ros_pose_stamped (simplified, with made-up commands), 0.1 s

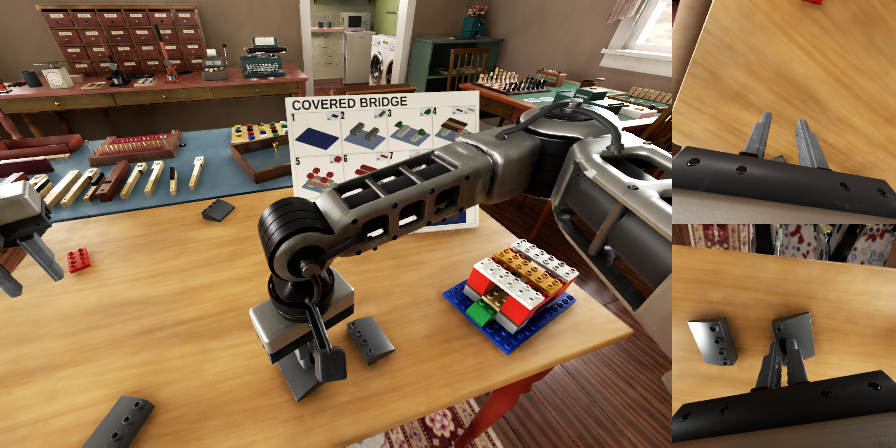R 316 -42 32, 0 0 -100, -33 95 0, 9. L 473 296 122, 0 0 -100, 40 -92 0, 33. Base. Camera 123 -24 407, 76 -22 -62, -28 -96 0
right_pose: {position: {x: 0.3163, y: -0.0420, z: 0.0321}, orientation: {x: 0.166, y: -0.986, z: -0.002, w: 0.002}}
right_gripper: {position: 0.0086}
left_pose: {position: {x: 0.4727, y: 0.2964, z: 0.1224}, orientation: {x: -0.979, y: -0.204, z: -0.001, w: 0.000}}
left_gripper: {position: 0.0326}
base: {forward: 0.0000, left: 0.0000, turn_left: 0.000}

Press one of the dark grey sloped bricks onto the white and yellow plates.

right_pose: {position: {x: 0.3163, y: -0.0421, z: 0.0322}, orientation: {x: 0.166, y: -0.986, z: -0.002, w: 0.002}}
right_gripper: {position: 0.0000}
